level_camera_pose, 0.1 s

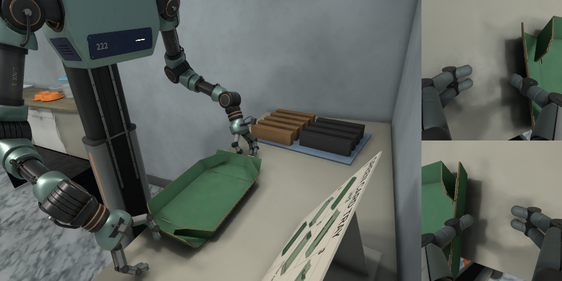R -197 513 473, 59 80 10, -39 39 -83, 57, tips 0 -37 136, 12 37 138, -12 37 138. L 102 517 931, 22 83 -51, -63 -27 -73, 56, tips 0 36 136, 12 -37 138, -12 -37 138. Base. Camera 547, -4 43 90, 100 9 0
R451628368559580510461539417057t500500500i500500500m500500500 L525629483522583449437473427056t500500500i500500500m500500500 B500500500

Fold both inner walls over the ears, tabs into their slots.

R454628373563576517463549421045t500509497i500494501m500494501 L523629478515579441440460431045t500491497i500506502m500506502
